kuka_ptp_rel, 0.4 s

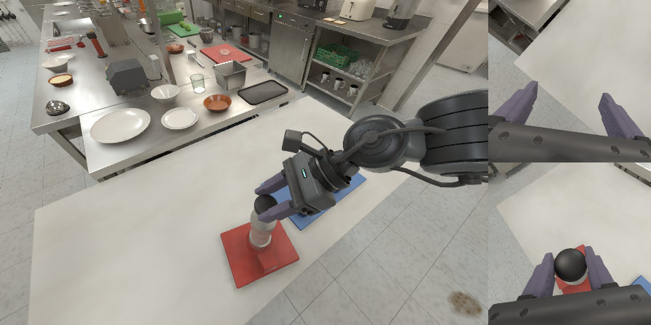R joints 133 73 -101 139 -53 26 -72, 372 -145 284, 25 63 -73, 93 -37 1, 46. L joints -1 117 18 105 -60 35 -105, 488 413 318, 44 -32 -84, -77 -62 -17, 94. Torso joints 336. Base. Camera 230 -33 616, 59 -28 -76, -43 -91 0

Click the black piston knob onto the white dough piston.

R: PTP_REL {A1 -0.14, A2 -0.11, A3 -0.03, A4 0.19, A5 -0.31, A6 -0.16, A7 0.34}
R: GRIP(36.2)
L: PTP_REL {A1 0.06, A2 0.00, A3 0.00, A4 0.03, A5 -0.05, A6 0.02, A7 0.01}
